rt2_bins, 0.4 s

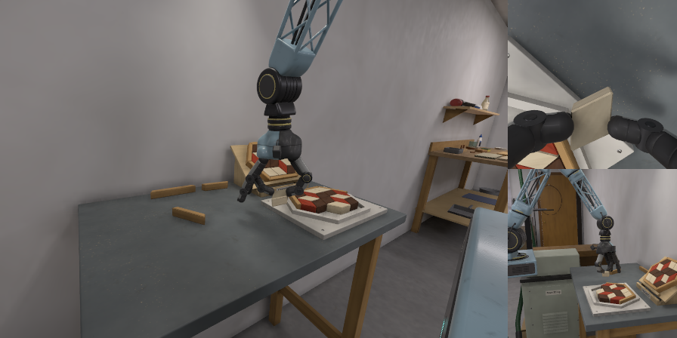R 550 -139 79, -4 -10 -99, 84 54 -9, 30, tips 0 -29 158, 30 100 175, 0 24 161, -30 97 176. Base. Camera 183 343 295, 68 -69 -24, -70 -71 7

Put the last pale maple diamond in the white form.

0 114 120 128 127 118 30 230 128 128 128 128 128 128 128 128 128 128 128 128 128 128 128
